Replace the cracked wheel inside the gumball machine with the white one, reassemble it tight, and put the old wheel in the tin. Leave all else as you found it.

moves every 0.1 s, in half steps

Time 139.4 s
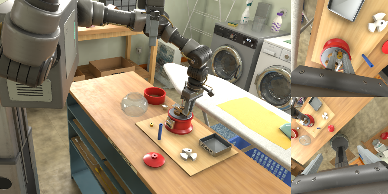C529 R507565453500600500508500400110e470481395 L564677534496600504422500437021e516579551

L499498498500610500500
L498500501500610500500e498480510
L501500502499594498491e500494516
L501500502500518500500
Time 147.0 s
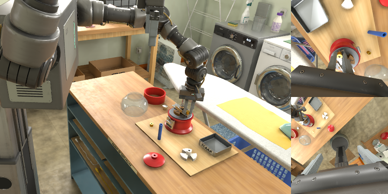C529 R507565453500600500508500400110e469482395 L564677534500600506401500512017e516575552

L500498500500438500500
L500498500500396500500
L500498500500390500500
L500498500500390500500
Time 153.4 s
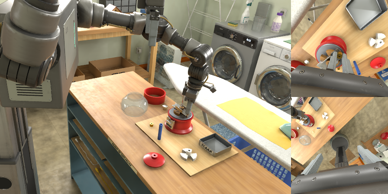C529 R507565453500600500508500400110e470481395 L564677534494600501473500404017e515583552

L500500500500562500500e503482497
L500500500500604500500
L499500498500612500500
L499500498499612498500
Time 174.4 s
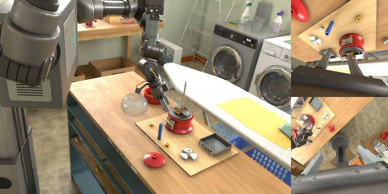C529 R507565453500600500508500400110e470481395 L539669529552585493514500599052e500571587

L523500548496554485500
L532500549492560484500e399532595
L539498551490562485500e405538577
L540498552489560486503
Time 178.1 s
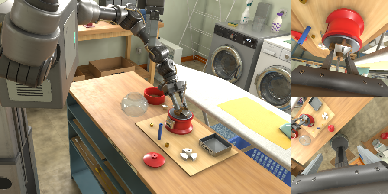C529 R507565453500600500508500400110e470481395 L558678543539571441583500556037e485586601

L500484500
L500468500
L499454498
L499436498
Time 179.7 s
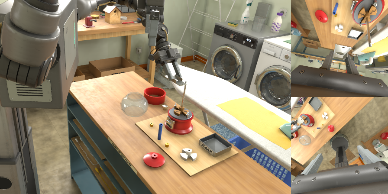C529 R507565453500600500508500400110e470481395 L540631524541571442582499558037e475559610

L431514425498498501500e525506483
L438530437500498500500
L444544450500498500500
L454562465
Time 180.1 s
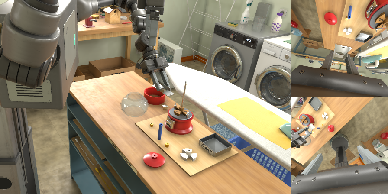C529 R507565452500600500508500400110e470481395 L528638511542571443581500559037e481563607

L461580477500498500500
L470594491e502580496
L472606500500496500500e495584497
L475608505e486586499
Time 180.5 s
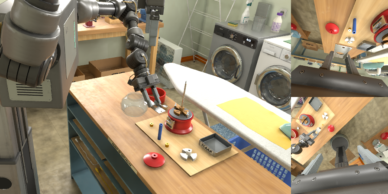C529 R507565453500600500508500400110e470481395 L521659509543571444579500561037e482579605

L475612505499498498500e485588491
L477610503499498498500e482584491
L476608502500496500500e483582485
L478600502e483576483
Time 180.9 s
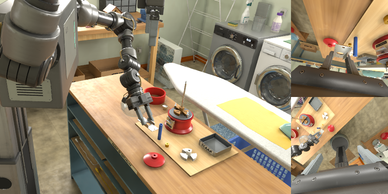C529 R507565453500600500508500400110e470481395 L516683509544571445578500562037e479597603

L480592504500498500500e485566481
L484576503e488552482
L486558501500498500500e490540485
L492538499e494526489
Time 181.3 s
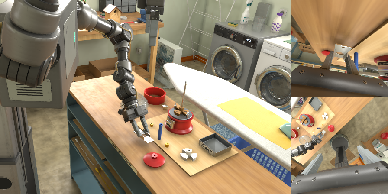C529 R507565453500600500508500400110e470481395 L513698510545571445577500563037e476609599

L494524499e497516493
Le497506497
L498502501
hold
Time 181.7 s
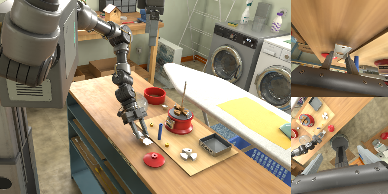C529 R507565453500600500508500400110e470481395 L512700510545571445577500563037e475611598

hold
L500504500
L500510500
L500516497
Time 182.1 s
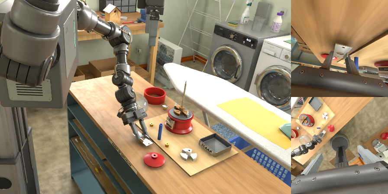C529 R507565453500600500508500400110e470481395 L512702510545571445577500563037e475612598

L500520497
L502518499
L500512500500500500518
L498506501
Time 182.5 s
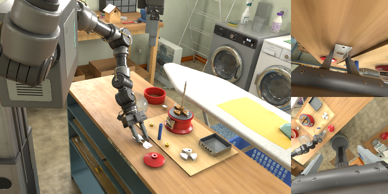C529 R507565453500600500508500400110e470481395 L512705510545571445577500563045e475614596

hold
hold
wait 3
L497498503
L495492507
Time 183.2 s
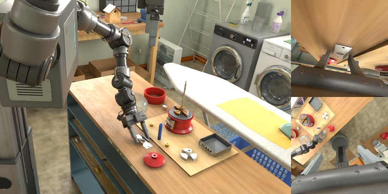C529 R507565453500600500508500400110e470481395 L512705510545571445577500563055e475614596

L492488509
L489484512
L489480514
L492476519499498498500
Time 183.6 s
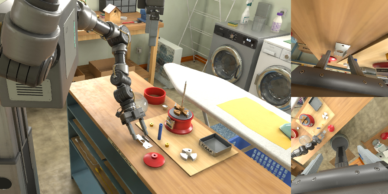C529 R507565453500600500508500400110e470481395 L510702513545571445577500563055e473612600

L499470521499496498496
L518460532500494500500e497460525
L539448538500490500492
L557440544500486500500
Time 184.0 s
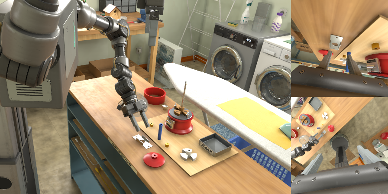C529 R507565453500600500508500400110e470481395 L514693519548570447574500567047e471604605

L569434550500484500495
L577430553500484500500
L575432555500482500497
L573436552500482500500e506442513
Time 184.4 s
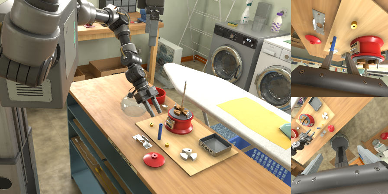C529 R507565453500600500508500400110e470481395 L529679530554570454565500576039e471592610

L568442548500484500500e506452508
L561454543501486502500
L554468538501488502497
L548482533500490500500
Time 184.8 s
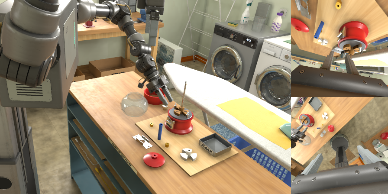C529 R507565453500600500508500400110e470481395 L542668540558571460557500582036e472583611

L537496527500492500500
L529506520502494499500
L525510515502494499500
L519510513
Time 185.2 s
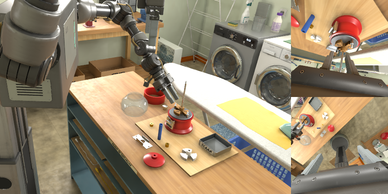C529 R507565453500600500508500400110e470481395 L549669545560571463552500585036e473584610

L514508511500496500500
L509506508
L505504503
hold
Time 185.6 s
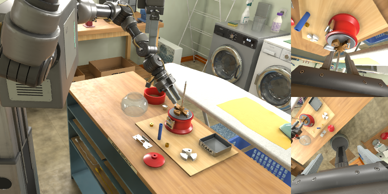C529 R507565453500600500508500400110e470481395 L552670547561571464551500586036e474584610

hold
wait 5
L502502499
L503504497
L506508495
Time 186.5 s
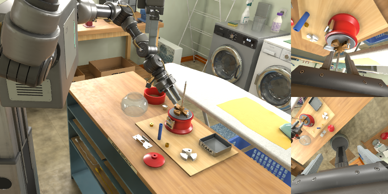C529 R507565453500600500508500400110e470481395 L552671547561571464551500586036e475585609

L509510495
L512514493
L515518490
L518520488
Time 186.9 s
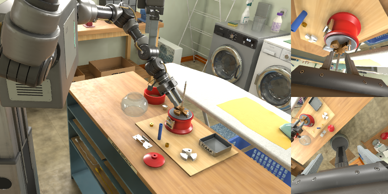C529 R507565453500600500508500400110e470481395 L555674545561571464551500586036e477587607

L517520489
L514516491
L511512494
L507508497
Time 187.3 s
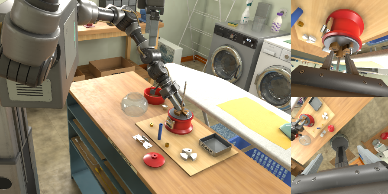C529 R507565453500600500508500400110e470481395 L558678543561571464551500586036e480590604

L505504496e508500494
Le509494495
hold
L500500500
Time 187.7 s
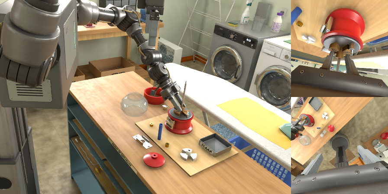C529 R507565453500600500508500400110e470481395 L559678543561571464551500586036e482589603

L500500500500500500480
hold
hold
hold
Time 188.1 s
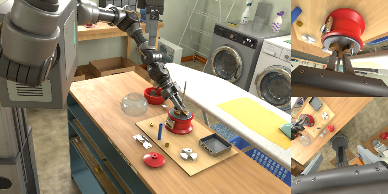C529 R507565453500600500508500400110e470481395 L559679543561571464551500586020e482589603

hold
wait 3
L500494500
L500486500
L500470500
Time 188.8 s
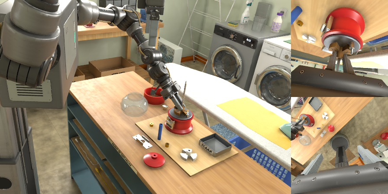C529 R507565453500600500508500400110e470481395 L559677543561571464551500586020e482589603

L500458500
L500442500
L500428500
L500416500
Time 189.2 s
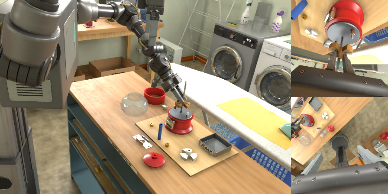C529 R507565453500600500508500400110e470481395 L559665543561571464551500586020e479582607

L499410498
L500408500
L500408500e490442510
L502406499
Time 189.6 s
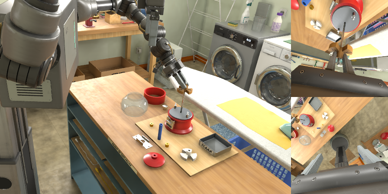C529 R507565453500600500508500400110e470481395 L559646543561571464551500586020e477570610

L499412496
L500424490500498500500
L500442484500496500500
L503464475500494500500
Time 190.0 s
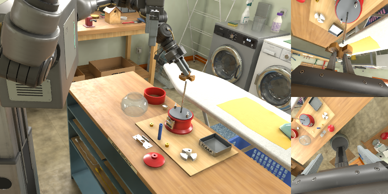C529 R507565453500600500508500400110e470481395 L558629541562570465549500587020e476562610

L504482466500494500500
L504494461500492500500
L506504459500490500500
L510518458500488500500e545496463
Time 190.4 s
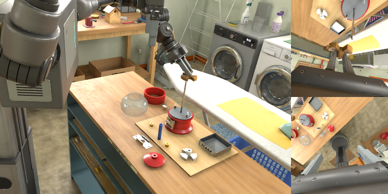C529 R507565453500600500508500400110e470481395 L559628534564571469544500590020e482560605

L518528459500486500500
L528542465500484500500
L533556465500480500500
L543570468500478500500
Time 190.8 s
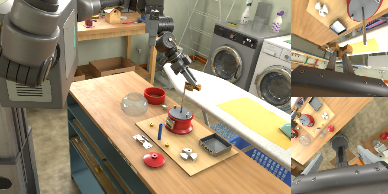C529 R507565453500600500508500400110e470481395 L565636525567571477533500594020e493563595

L549578468500478500500
L552584468500476500500
L552584468502476499500
L552586468502476499500e544560418
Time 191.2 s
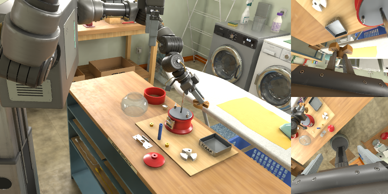C529 R507565453500600500508500400110e470481395 L576654519570571489516500599020e505575580

L552586468499476498500e536564414
L552586468499476498500e529568409
L551586471500476500500
L547578472500478500500
